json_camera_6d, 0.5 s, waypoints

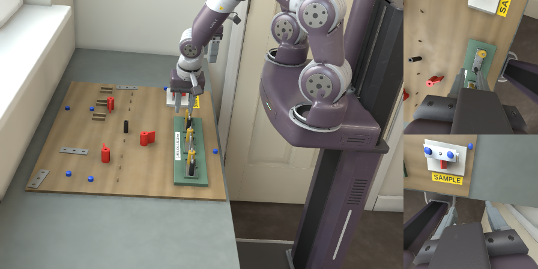R 22 -281 1652, -11 85 51, -38 -51 77, 68. L -54 -81 1394, -13 72 68, 99 3 15, 28. Base. Camera 759, 11 -85 -52
{"right": {"position": [0.022, -0.281, 1.652], "rotation": [-0.919, 0.110, -0.378, -0.379, -0.507, 0.774], "gripper": 0.068}, "left": {"position": [-0.054, -0.081, 1.394], "rotation": [-0.091, -0.694, 0.714, 0.988, 0.029, 0.154], "gripper": 0.028}, "base": [0.000, 0.000, 0.000]}

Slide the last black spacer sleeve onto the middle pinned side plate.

{"right": {"position": [0.021, -0.280, 1.652], "rotation": [-0.919, 0.111, -0.377, -0.379, -0.508, 0.774], "gripper": 0.068}, "left": {"position": [-0.214, -0.077, 1.367], "rotation": [-0.496, -0.656, 0.569, 0.843, -0.207, 0.496], "gripper": 0.028}, "base": [0.000, 0.000, 0.000]}
